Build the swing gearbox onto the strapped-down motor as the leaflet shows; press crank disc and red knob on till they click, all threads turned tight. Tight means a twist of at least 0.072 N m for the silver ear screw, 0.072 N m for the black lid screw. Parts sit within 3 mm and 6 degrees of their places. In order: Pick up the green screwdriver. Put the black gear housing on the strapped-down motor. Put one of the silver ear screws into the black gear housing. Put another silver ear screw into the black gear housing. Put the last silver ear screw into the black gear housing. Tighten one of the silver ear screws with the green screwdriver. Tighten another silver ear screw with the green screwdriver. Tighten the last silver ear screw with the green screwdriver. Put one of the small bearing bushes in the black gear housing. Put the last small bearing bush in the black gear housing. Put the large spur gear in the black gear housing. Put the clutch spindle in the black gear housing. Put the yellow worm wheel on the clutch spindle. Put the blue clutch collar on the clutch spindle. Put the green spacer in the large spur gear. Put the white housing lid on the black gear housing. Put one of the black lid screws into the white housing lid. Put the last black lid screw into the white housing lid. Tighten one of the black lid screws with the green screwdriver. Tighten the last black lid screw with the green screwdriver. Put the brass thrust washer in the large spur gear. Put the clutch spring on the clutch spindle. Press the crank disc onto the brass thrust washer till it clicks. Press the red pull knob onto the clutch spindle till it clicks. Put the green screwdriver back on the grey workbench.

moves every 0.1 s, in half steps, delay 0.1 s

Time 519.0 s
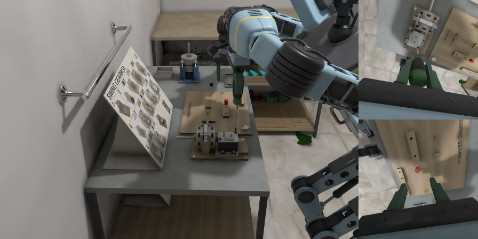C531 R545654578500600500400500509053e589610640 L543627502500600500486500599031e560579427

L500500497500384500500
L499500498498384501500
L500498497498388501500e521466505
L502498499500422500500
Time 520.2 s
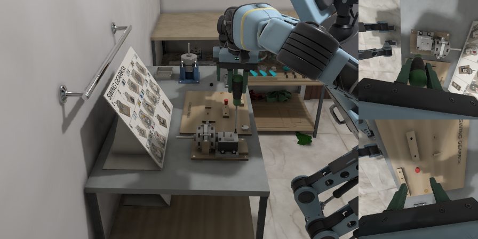C531 R545654578500600500400500509053e589610640 L543628502500600500403500523031e565570427

L498506501502610499500
L498506501502616499500e482534495
L498506501502618499500
L498506501502618499500
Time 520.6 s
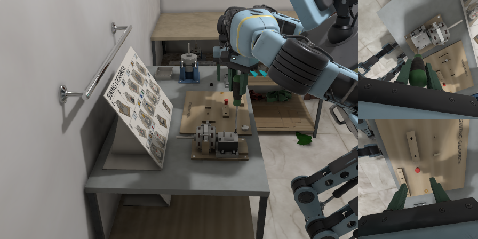C531 R545654578500600500400500509053e589610640 L543628502500600500441500581031e561578427

L498506501502612499500e486532500
L500506503502610499500e493516500
L501506502502610499500e494514499
L501506502502614499500
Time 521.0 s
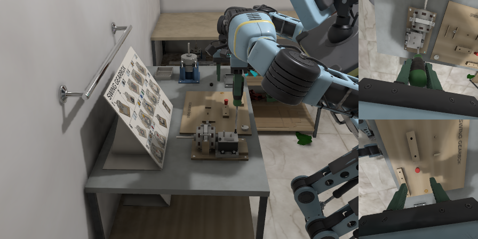C531 R545654578500600500400500509053e589610640 L543628502500600500521500598031e558583427

L501506502502616499500e490526500
L501506502502616499500
L503506500502618499500
L502506499502618499500e491524501
